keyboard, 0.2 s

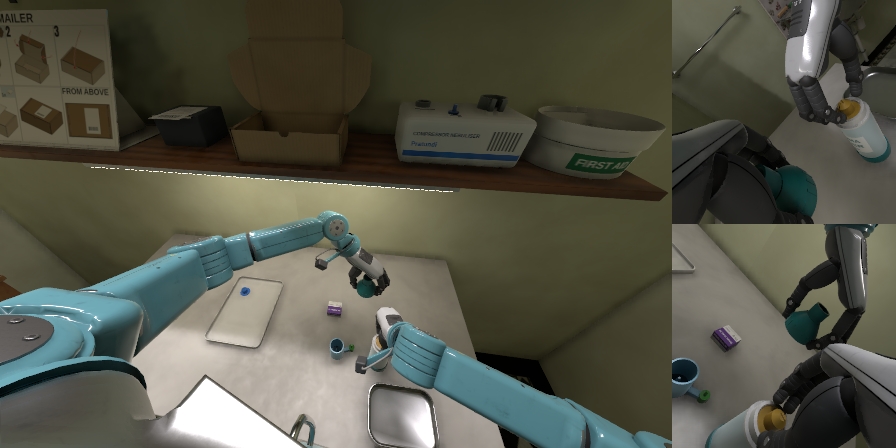R 115 570 243, 0 100 0, 3 0 100, 30, tips 15 24 125, 21 69 125, 4 69 125. L 85 545 374, 0 100 0, -96 0 27, 45, tips 15 -17 124, 20 -77 125, 4 -77 125. Base. Camera 1515, 0 64 77, 100 0 0

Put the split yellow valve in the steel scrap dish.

R> f2 x10 thumb 0 4 0 index 0 -3 0 middle 0 -4 0 L> x15
